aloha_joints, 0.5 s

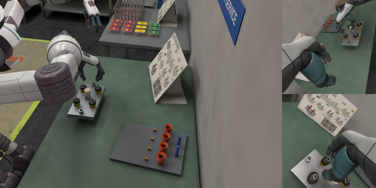R joints 136 5 -94 118 65 -86 99, 526 253 168, 1 -1 -100, 96 29 1, 49, tips 21 23 153, 34 93 154, 9 93 154. L joints 104 109 -53 110 126 -78 -39, 453 578 303, 0 0 -100, -71 71 0, 50, tips 21 -23 153, 30 -93 155, 6 -94 154. Torso joints 376. Base. Camera 888 -951 981, -6 81 -59, 99 12 6
[1.822, 1.908, -0.928, 1.919, 2.205, -1.369, -0.689, 0.42, 0.021, -0.023, 0.153, 0.030, -0.093, 0.155, 0.006, -0.094, 0.154, 2.382, 0.090, -1.632, 2.064, 1.132, -1.508, 1.728, 0.41, 0.021, 0.023, 0.153, 0.034, 0.093, 0.154, 0.009, 0.093, 0.154, 0.376, 0.000, 0.000, 0.000]

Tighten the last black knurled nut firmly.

[1.823, 1.908, -0.925, 1.918, 2.205, -1.372, -0.689, 0.41, 0.021, -0.023, 0.153, 0.030, -0.093, 0.155, 0.006, -0.094, 0.154, 2.357, 0.176, -1.618, 2.119, 1.120, -1.277, 1.380, 0.42, 0.021, 0.022, 0.153, 0.033, 0.093, 0.154, 0.009, 0.093, 0.154, 0.374, 0.000, 0.000, 0.000]
